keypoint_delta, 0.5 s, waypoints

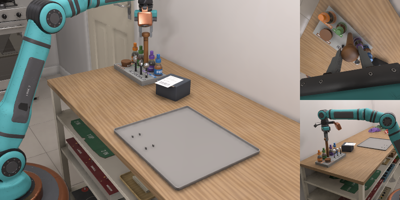R -20 471 1723, 0 100 0, 100 0 -4, 41. Base. Camera 680, 0 44 90, 100 0 0

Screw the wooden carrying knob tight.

R500500500485499494515499507 B500500500
